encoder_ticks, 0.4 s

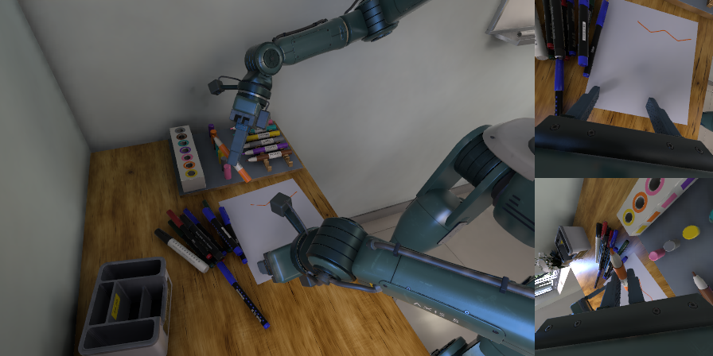R joints -9 51 -2 98 75 -51 33, 442 -359 94, 51 41 -76, -40 -67 -63, 13. L joints 52 -2 -90 57 75 -45 -37, 429 -151 16, -1 -51 -86, -100 2 0, 80. Torso joints 466. Base. Camera 603 86 501, -34 -63 -70, -89 45 4
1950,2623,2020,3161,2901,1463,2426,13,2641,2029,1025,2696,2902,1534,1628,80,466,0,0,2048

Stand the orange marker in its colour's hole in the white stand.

1899,2665,2018,3259,2528,1537,2447,0,2636,2024,1021,2684,2898,1538,1625,80,466,0,0,2048
